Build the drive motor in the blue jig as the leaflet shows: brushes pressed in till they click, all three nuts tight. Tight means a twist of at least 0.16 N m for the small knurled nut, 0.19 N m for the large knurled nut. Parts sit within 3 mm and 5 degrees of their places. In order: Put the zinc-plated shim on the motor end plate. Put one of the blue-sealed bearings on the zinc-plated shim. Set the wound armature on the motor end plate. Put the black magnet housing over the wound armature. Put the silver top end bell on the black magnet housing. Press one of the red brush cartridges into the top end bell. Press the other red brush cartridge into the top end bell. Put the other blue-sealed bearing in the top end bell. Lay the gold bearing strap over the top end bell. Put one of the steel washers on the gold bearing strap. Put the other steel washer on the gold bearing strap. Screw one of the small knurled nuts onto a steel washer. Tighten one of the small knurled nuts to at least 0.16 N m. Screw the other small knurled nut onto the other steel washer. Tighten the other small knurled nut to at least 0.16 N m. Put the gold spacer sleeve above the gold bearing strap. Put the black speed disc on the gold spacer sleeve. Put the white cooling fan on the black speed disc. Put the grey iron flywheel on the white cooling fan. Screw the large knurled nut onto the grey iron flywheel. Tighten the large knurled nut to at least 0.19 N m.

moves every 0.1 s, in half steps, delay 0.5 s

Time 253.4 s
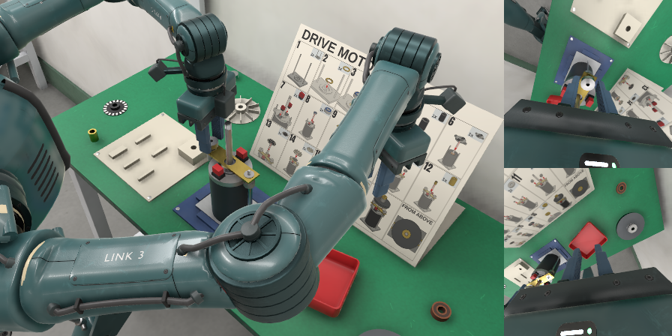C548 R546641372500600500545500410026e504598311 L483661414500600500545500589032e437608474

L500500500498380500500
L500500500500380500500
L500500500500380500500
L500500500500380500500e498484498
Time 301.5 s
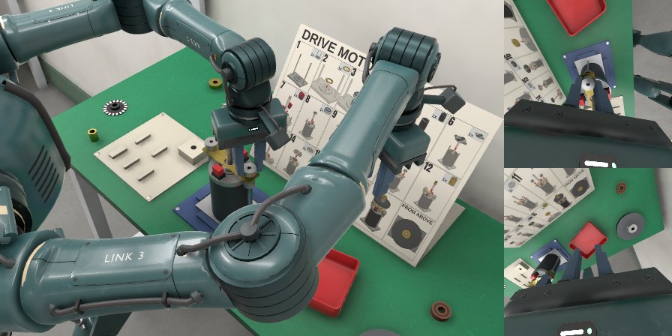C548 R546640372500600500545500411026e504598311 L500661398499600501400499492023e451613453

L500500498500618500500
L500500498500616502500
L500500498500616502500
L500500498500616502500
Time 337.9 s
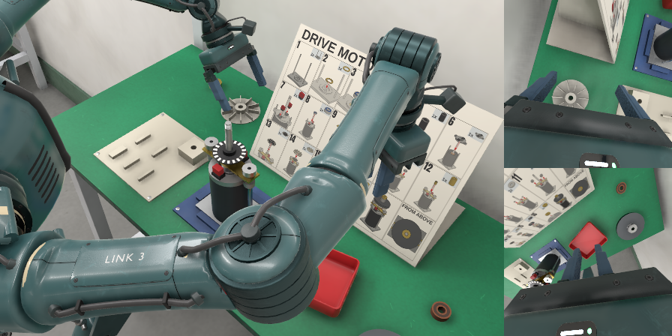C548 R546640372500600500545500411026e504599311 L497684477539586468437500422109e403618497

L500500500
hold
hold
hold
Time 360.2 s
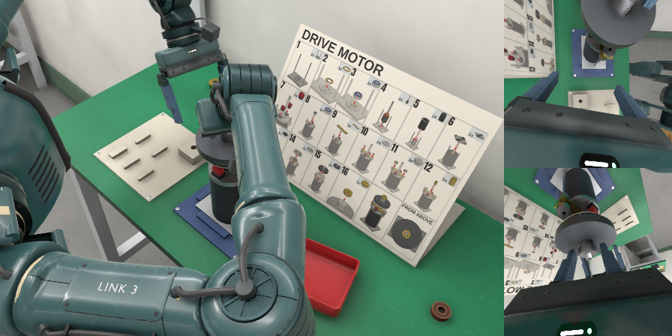C548 R492642405485581556404501473044e502602298 L480660437525588461418498443104e400602496

R528594441 L504546616514464519462e518502496
R523602449 L504546614514466519500
R518590462 L504546616512466519500
R513564473 L504548616512466521500
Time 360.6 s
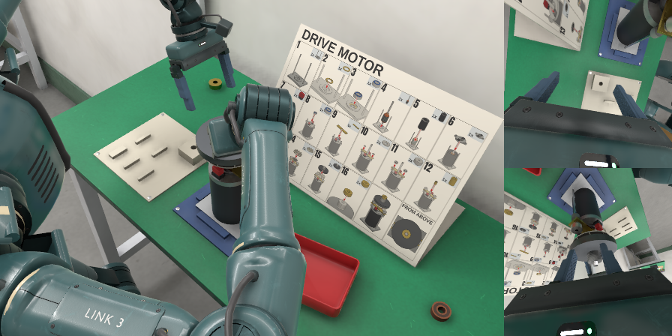C548 R498647391485581556404501473044e498607284 L480670462523595477434498425092e397604497

R507534485 L503546610510468519500
L502544598510472517500
L500538564507482511500
L501528528505492506500
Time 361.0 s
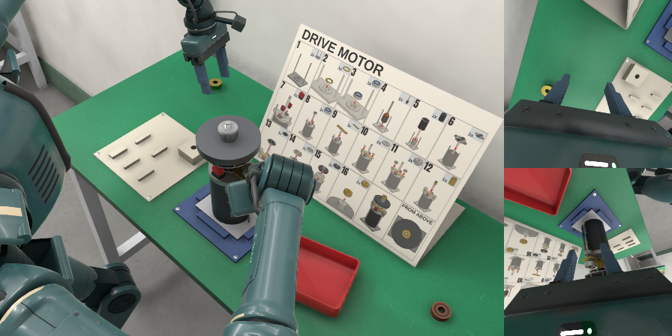C548 R504666380485581556404500473044e494616276 L481680486513599491455498411056e401606496

R500498500 L503514506
L502504500
hold
hold
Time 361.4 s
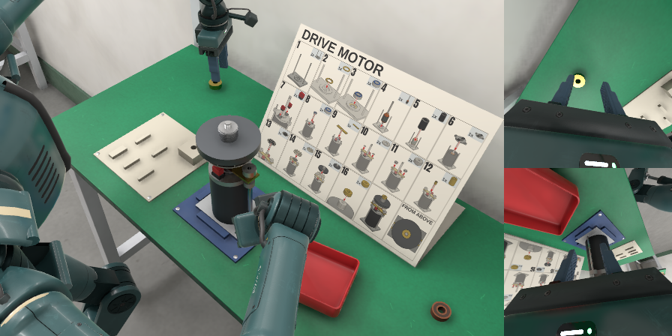C548 R505673377485582556404501473044e493618275 L481689508501600499475499403050e410611494

hold
hold
hold
L488506499500496500500
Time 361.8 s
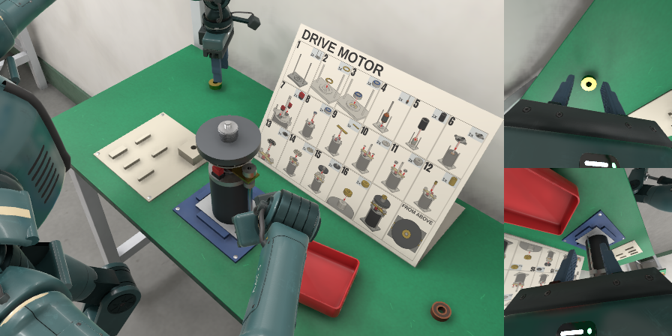C548 R505672377485582556404501473044e493618275 L481692509500600500477500403050e411612493

L478514498500494500500
L480528498
L488536499500498500500
L494532501
L498520500
L502508500
hold
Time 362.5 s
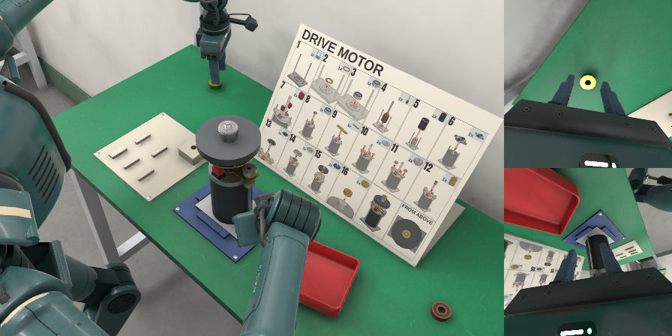C548 R505672377485582556404501473044e493618275 L478694509500600500480500402050e408613494

L500500500
L500500500500500500460
L500500500500500500460
L500500500500500500460
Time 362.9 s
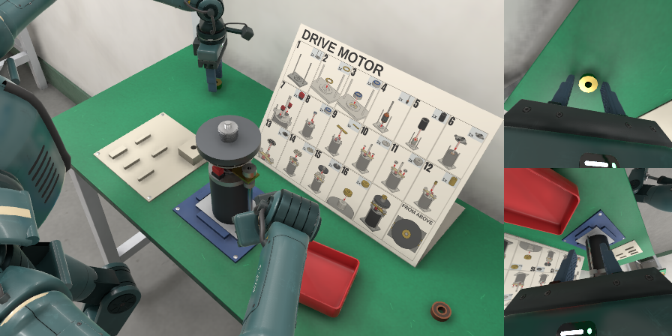C548 R505672377485582556404501473044e493618275 L477699509500600500480500402050e409615494

L500500500500500500465
hold
hold
hold
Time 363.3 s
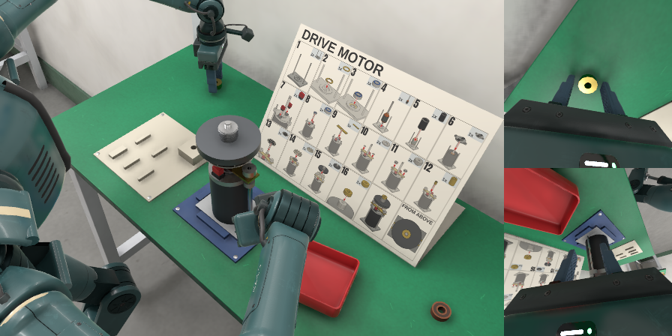C548 R505672377485582556404501473044e493618275 L477699509500600500480500402040e409615494

hold
L500488500
L499474494500498500500e494482501
L503456470500486500500e492464499
L506442441498472500500
L510434421498462500500
L511432408500458500500
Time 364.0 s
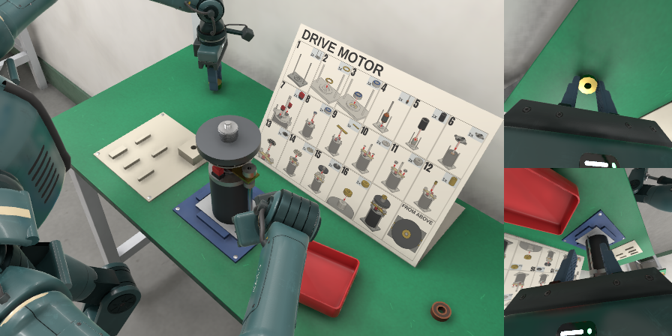C548 R505672377485582556404501473044e493618275 L477699509500600500480500402031e409615495

L512432402500456500500
L512430398498454500500
L512430396498452502500
L512432398498452502500e523448472
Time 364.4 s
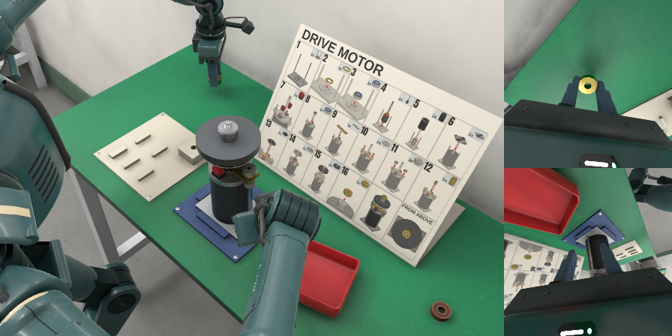C548 R505672377485582556404501473044e493618275 L478690501500600500494500400031e407607494

L512432398500452500500
L512432398500450500500
L514434396500452500500
L514438398500454500500
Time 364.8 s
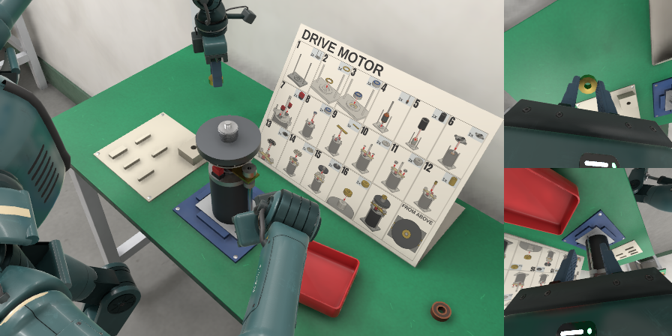C548 R505672377485582556404501473044e493618275 L481675480501600500526500403031e409597491

L514440396500454500500
L513438394498452500500
L513440394498452500500e535450432
L513442394500454500500
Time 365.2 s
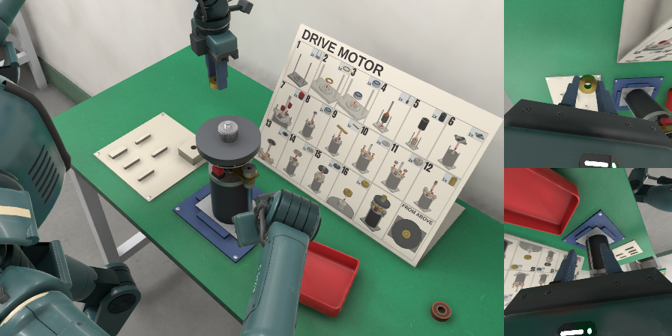C548 R505672377485582556404501473044e493618275 L484661459501600501557500418031e415587483

L515442394500454500500
L513446394500454500500
L514454400500454500500
L513466408500456500500
